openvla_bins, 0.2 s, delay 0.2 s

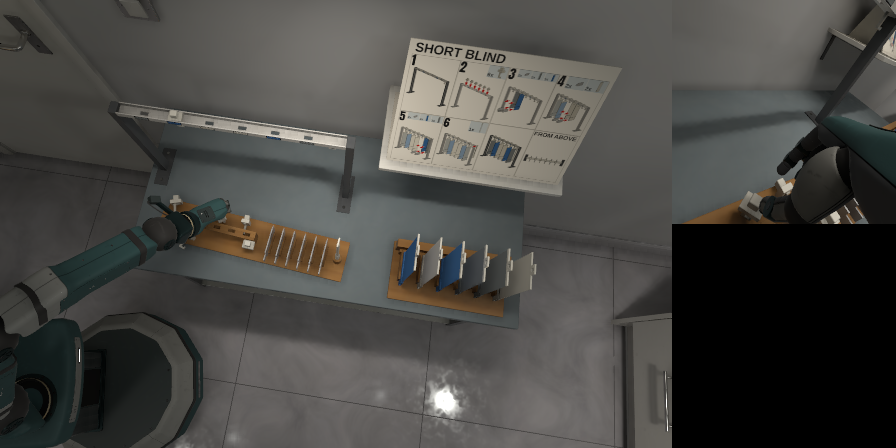R -325 -35 1240, -14 1 99, 90 -41 13, 17, tips 15 25 124, 15 70 126, 7 44 74. Base. Camera 1316, 1 -27 -96

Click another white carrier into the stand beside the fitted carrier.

127 130 143 128 127 127 46 128 128 128 128 128 128 128 128 128 128 128 128
